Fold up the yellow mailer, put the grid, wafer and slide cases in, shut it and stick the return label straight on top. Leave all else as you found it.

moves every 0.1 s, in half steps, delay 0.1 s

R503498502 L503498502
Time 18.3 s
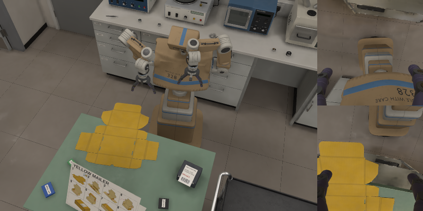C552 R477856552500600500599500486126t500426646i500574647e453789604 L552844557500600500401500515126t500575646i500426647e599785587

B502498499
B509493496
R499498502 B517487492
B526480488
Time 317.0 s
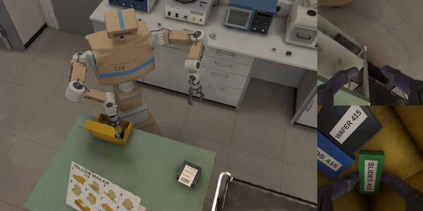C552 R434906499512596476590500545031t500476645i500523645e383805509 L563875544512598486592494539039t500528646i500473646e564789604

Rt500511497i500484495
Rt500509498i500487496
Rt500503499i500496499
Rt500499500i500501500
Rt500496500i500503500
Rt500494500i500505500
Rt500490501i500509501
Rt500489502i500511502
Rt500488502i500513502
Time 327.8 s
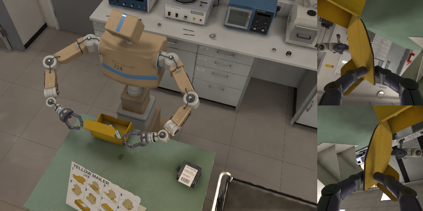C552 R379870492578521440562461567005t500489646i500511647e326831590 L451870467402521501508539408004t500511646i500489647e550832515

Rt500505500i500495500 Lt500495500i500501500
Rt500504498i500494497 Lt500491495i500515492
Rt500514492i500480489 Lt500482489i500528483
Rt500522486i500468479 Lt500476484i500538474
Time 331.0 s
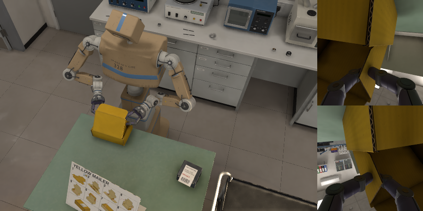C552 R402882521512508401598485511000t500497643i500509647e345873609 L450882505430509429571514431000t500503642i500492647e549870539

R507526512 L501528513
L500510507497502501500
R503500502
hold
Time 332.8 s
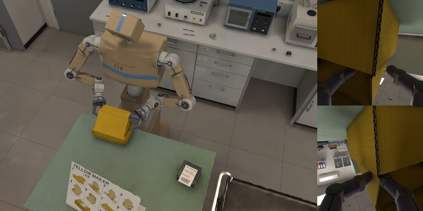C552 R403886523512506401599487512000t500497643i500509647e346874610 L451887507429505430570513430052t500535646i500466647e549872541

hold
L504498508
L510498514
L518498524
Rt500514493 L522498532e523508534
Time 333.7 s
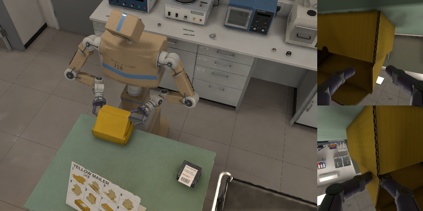C552 R403886523512506401599487512000t500497643i500509647e346874610 L460887515429506430570513430052t500535646i500466647e558872549

L567488511
L563490506499500497500
Rt500514494i500460468 L536494486502506487500
L506500466502512475500
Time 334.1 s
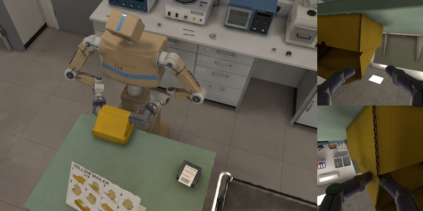C552 R403886523512506401599488512000t500497644i500509647e346874610 L471886515428509431570510429052t500535646i500466647e570863551

L491498456503516471500
L490494457504518469500
L494488459505520467500
L495484465505522467500
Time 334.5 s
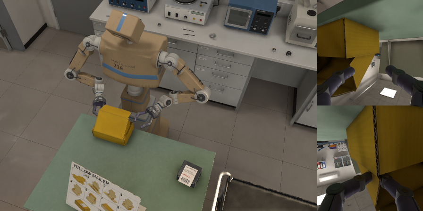C552 R403886523512506401599488512000t500496644i500509647e346874610 L469886506424526440562498421052t500535646i500466647e574850542

L495478468505522467500
Ri500460467 L496470473505524467500
L496464478506524470500
L494458484506526470500
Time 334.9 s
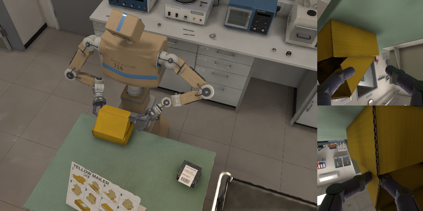C552 R403886523512506401599488512000t500496644i500509647e346874610 L468882501423542451549489414052t500535646i500466647e576838537

L491454492506526470500
L485450497506526470500
L475450505507528471500
Rt500513494i500459466 L466450511507528471500
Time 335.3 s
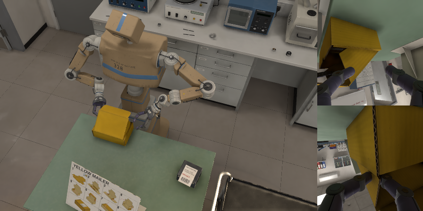C552 R403886523512506401599488512000t500496644i500509647e346874610 L466873499426558466531483406052t500535646i500466647e574825530

L453454519506530473500e425436435
L440458525508530474500e410438437
L430466532508530474500e398442441
L423472540508530477500
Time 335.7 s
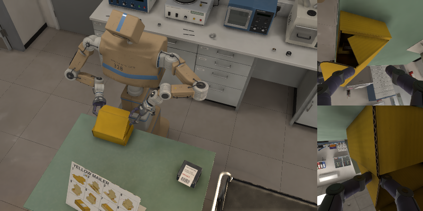C552 R403886523512506401599488511000t500496644i500509647e346874610 L456865503433572483508484402052t500535646i500466647e560813518

L422482544507530478500
L423488547506532480500
L430492550508532481500
L442496550509530482500
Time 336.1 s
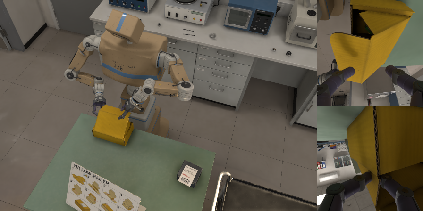C552 R403886523512506401599488512000t500496644i500509647e346874610 L439862514444583503481491402052t500535646i500466647e532803509

L456504540507526486500
Ri500459465 L469516528506518492500
L486526510502510497500
L497530501
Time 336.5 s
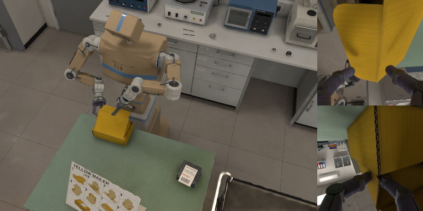C552 R403886523512506401599488512000t500496644i500509647e346874610 L432865520452587514467497406052t500535646i500466647e520802509

L502520497
hold
L502498501
hold
Rt500510496i500466476 L502498501
Rt500503499i500487494 L504504501493500503500
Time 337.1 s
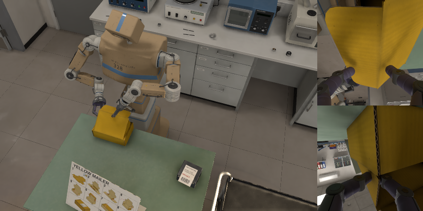C552 R403886523512506401599488512000t500496644i500509647e346874610 L432868519452587514467497406052t500535646i500466647e520804508

Rt500499500i500501500 L509508501487500505500
R503498507t500497500i500503500 L512510501482500505500
R502498516t500495500i500504499e502506518 L510510499482500505500
R502498530498500499500t500481501i500515499e503510536 L507506500e507498500
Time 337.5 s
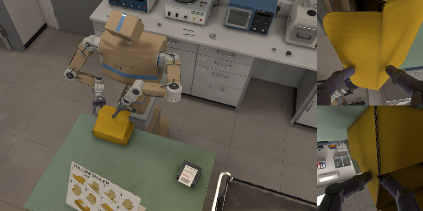C552 R403887524513506401599488512002t500493644i500512648e346874612 L433870518449586506467487406052t500535646i500466647e522805508

R501498542t500469501i500530497 L503500502496500502500
R499498545t500465501i500538497
R494498544i500524499e495500540
R480496547t500488500i500510500e484490552
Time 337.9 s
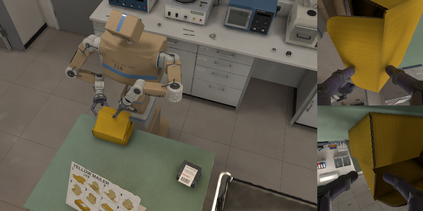C552 R403887531513505401598487512065t500461646i500542646e346875620 L434871518448585503467484407052t500535646i500466647e523805508

R467492550i500500501 L502498501i500501500
R455488549
R455488545499498502500
R469490520504488505500
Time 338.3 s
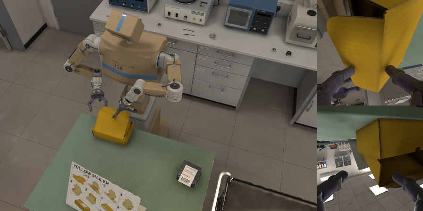C552 R396885541513506401598487512076t500454646i500546646e338869630 L434871518448585504467484407052t500535646i500466647e523805508

R484490494508474510500
R492490480511468512500
R493492478513466513500
R495492479511464512500
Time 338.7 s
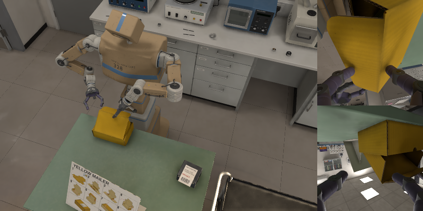C552 R392884540529513405596493528076t500453646i500546646e326854629 L434871518448585504467484407052t500535646i500466647e523805508

R495492479510464514500
R495492479510464514500
R493492478510462514500
R493492478511462512500
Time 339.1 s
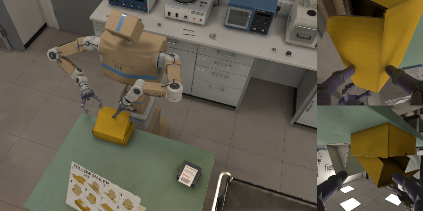C552 R392883536549522416586498550076t500453646i500546646e319840627 L434871518448585503467484407052t500535646i500466647e523805508

R494492477509464511500
R494492477508464510500
R494492477508462510500
R494492477508462510500
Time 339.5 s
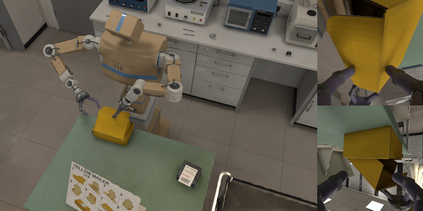C552 R390882532567531433571501571076t500453646i500546646e318834621 L434871518448585503467484407052t500535646i500466647e523805508

R497490476506462509500
R497490476506462509500
R500492476504462508500
R502494475504466508500
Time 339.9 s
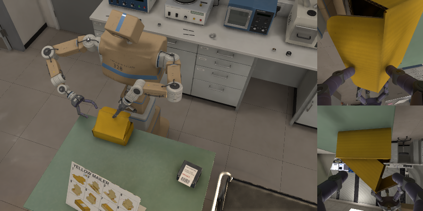C552 R389881527580537454550501587076t500453646i500546646e319832610 L434871518448586504467484407052t500535646i500466647e523805508

R510496471504470505500
R526504465502480504500
R541512457e529504435
R540518462
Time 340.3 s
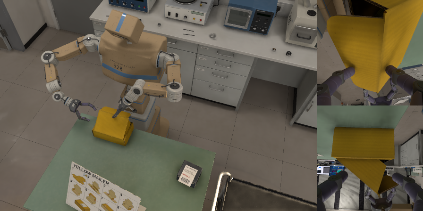C552 R392882521586540470533500594076t500453646i500546646e323832595 L434871518448586504467484407052t500535646i500466647e523805508

R531522472
R519524486
R509524497
R502522501
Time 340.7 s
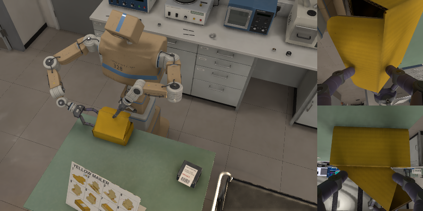C552 R398887515586541470533500595076t500453646i500546646e327834590 L434871518448585504467484407052t500535646i500466647e523805508

R501522503 L502500501497500501500
L501506498488500504500
R502520504 L499512494478500507500
Ri500499501 L498516489480500508500
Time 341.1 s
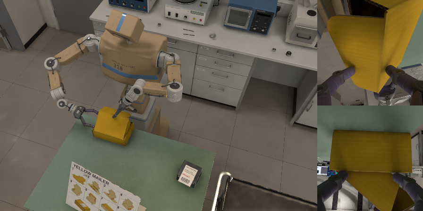C552 R398889515587539470533501594076t500454646i500547646e327836590 L434872518447585499467478408051t500535646i500466647e523806508

L497516483487500505500
Rt500499501 L496516481
L495516479
L495514479504500498500
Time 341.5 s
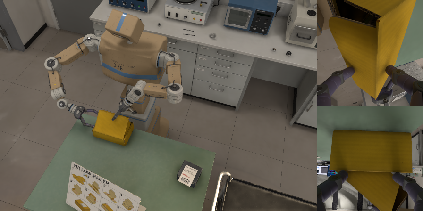C552 R398889515587539470533501595076t500454646i500547646e327836589 L432875514444583492468470410053t500535646i500465647e523809508

Ri500498501 L495512482508500498500
hold
L501502496
Li500503500
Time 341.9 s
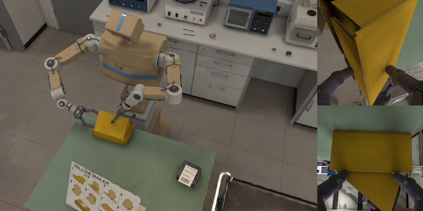C552 R398889515587539469533501594076t500454646i500547646e327836590 L431878512445584496468474409054t500535646i500464646e523810507

Rt500498500i500497501
Li500504500
L503508502492498502500
L507516507485498504500
L508520510482500505500i500505500
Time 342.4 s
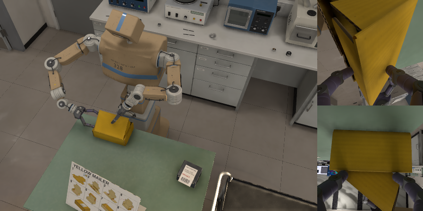C552 R398889515587539470533501595076t500454646i500546647e327836589 L432879512445583493468471410054t500535646i500464647e523811507

L508520510484500506500
L507520512487500505500
L507516514491500503500i500505500
Rt500498500 L509506516503500499500t500498500
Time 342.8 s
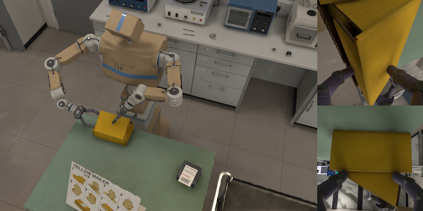C552 R398889515587539470533501595076t500454646i500546647e327836589 L433883514441579484470460413055t500537646i500465647e524815507

L509498518515500496500t500495499
L508498520522500493500t500490498i500509498
L509504523523500491500i500507498
Ri500496500 L509510523520500492500t500497500i500496500
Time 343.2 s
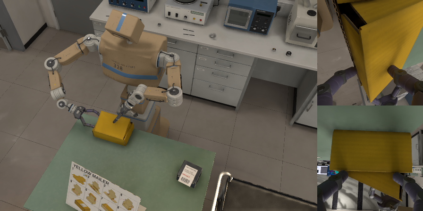C552 R398889515587539470532501595076t500454646i500547647e327836589 L434883518445583493469472409046t500535646i500472646e524814507

L508516520519502493500t500499500
L506522516516502494500t500499501
Rt500498501 L505526513512500496500
L505524511508500498500i500499500
